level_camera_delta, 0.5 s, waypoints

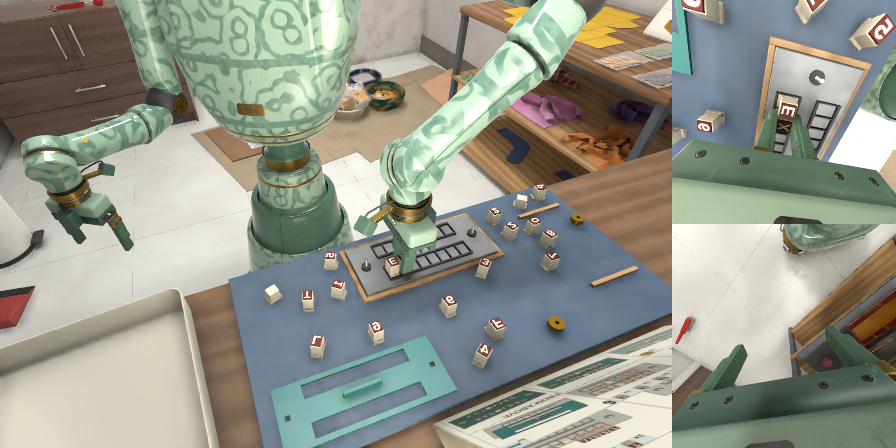R -535 583 594, 0 100 0, 98 0 -22, 110. L 92 537 467, 0 100 0, -34 0 94, 19. Base. Camera 585, -4 69 73, 100 5 0

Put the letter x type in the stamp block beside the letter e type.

R500500500 L499498499500500500510 B500500500
